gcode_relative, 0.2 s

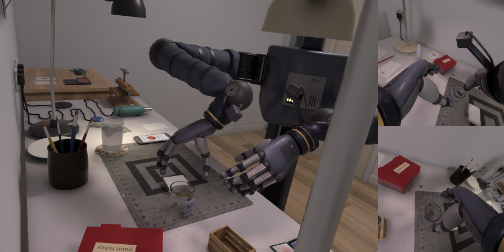R 553 -288 117, 13 3 -99, 24 -97 0, 87, tips 15 -3 124, 21 97 125, 4 101 125, -12 101 121, -27 95 107. L 577 -171 170, -12 -78 -62, -99 15 0, 88, tips 15 5 124, 21 -98 125, 4 -98 125, -12 -99 122, -28 -99 105. Camera 1129 -154 454, -91 -21 -35, -27 96 11

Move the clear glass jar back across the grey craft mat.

T1 G91 G1 X3.5 Y0.7 Z-26.2 A0.0 B0.0 C0.0 S84.4
T1 M100 (index) -0.1 -1.0 0.4
T1 M100 (middle) 0.0 -1.9 0.0
T1 M100 (ring) 0.0 -1.9 0.0
T2 G91 G1 X0.0 Y0.0 Z0.0 A0.0 B0.0 C0.0 S88.6
